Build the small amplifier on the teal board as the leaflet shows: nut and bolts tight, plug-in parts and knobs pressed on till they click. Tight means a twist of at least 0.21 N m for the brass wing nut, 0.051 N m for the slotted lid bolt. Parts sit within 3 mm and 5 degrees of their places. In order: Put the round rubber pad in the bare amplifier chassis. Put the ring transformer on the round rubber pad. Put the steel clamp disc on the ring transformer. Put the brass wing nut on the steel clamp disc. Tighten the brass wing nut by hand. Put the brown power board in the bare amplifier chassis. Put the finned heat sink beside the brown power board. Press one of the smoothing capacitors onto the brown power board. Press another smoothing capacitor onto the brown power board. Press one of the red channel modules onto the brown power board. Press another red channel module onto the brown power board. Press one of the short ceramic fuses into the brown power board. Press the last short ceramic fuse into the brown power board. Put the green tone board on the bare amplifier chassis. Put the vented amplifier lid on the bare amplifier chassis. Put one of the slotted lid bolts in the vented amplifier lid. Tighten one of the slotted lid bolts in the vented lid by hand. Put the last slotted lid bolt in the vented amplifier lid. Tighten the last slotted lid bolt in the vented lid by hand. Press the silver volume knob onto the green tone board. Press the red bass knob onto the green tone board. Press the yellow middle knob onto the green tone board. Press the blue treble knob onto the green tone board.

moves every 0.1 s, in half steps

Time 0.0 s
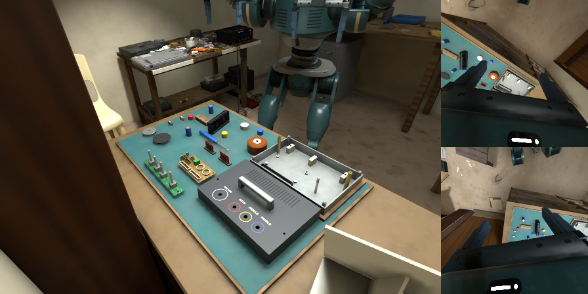C536 R502548505500600501588501453110e468504571 L567550438501600500588500453110e640506451

hold
B501500497
B504500489
B508499478
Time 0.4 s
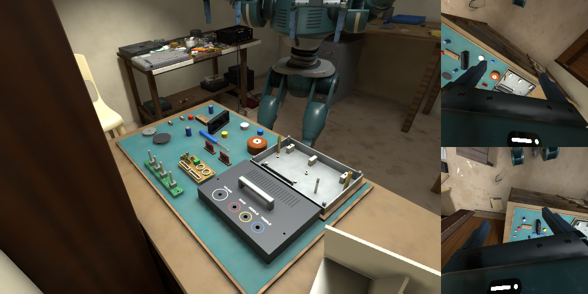C536 R501548506500600501588501452110e468504572 L565550437500600500588500452110e638506450

B512499466
B515499455
B518499446
B521498438
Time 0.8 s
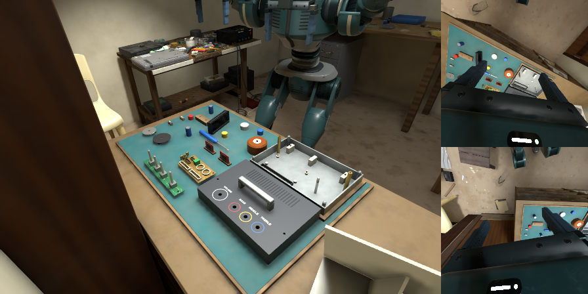C536 R492548512500600501581501441110e468504582 L547550437501600500581500441110e621506440

B524497431
B526497426
B527497422
B527497420
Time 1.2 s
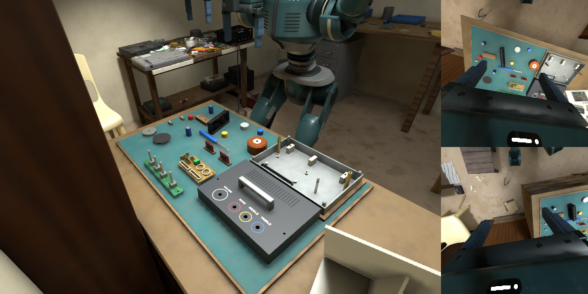C536 R477548528500600501564501423110e469504600 L512550441501600500564500423110e589506428

B527497420
B527496420
B527497423
B525497428
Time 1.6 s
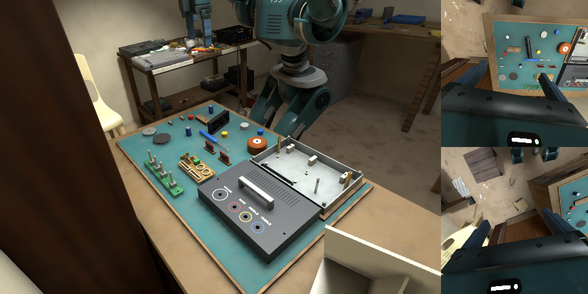C536 R466548547500600501545500411110e475504618 L480550454501600500545500411110e552506423

B523498433
B520498442
B517498451
B513499460
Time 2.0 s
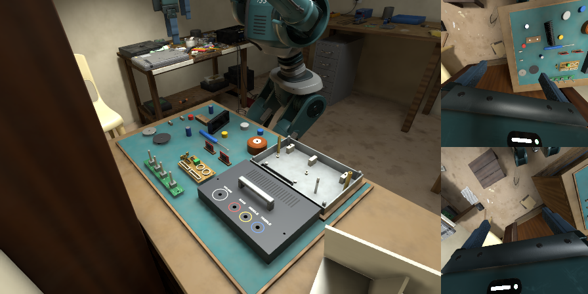C536 R461548560500600501531500405110e482504630 L461550466501600500531500405110e523506425

B510499470
B506500482
B502500493
hold
